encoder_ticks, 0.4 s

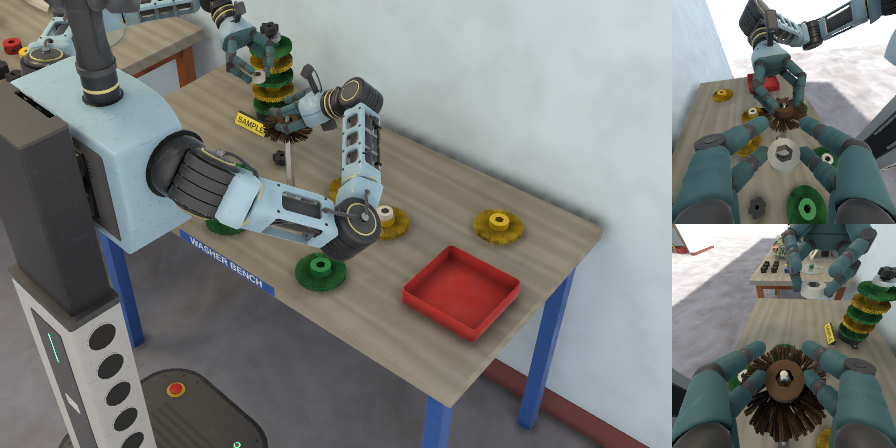R joints 49 33 -45 95 107 -72 35, 468 6 260, -14 87 -48, 99 15 -1, 36, tips 19 -26 131, 19 26 131, -19 28 131, -19 -27 131. L joints 81 53 -79 84 144 -76 11, 494 119 309, -19 -86 -47, -98 22 0, 31, tips 19 24 131, 19 -24 131, -19 -23 131, -19 23 131. Torso joints 674. Base. Camera -528 -1114 1244, 54 53 -66, 69 -72 0
2610,2424,1532,3134,3261,1229,2448,36,19,-26,131,19,26,131,-19,28,131,-19,-27,131,2972,2648,1149,3000,3692,1185,2178,31,19,24,131,19,-24,131,-19,-23,131,-19,23,131,674,0,0,2048

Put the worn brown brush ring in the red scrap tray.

2647,2481,1599,3174,3311,1185,2512,38,19,-26,131,19,27,131,-19,22,129,-19,-19,129,2972,2649,1149,3002,3691,1186,2179,31,19,24,131,19,-24,131,-19,-15,129,-19,15,129,674,0,0,2048
